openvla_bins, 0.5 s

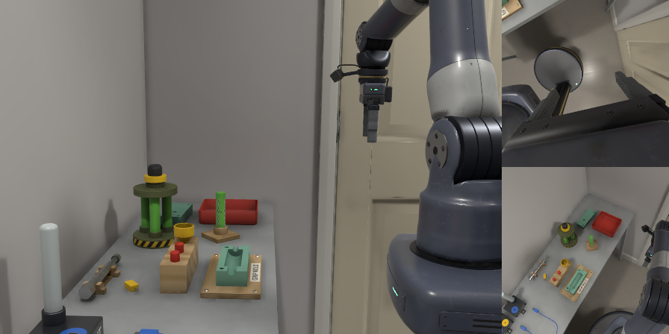R 280 -77 1239, -1 98 17, 13 -17 98, 110. Base. Camera 402, 1 -99 -17

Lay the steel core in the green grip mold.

127 128 129 128 128 128 255 167 25 128
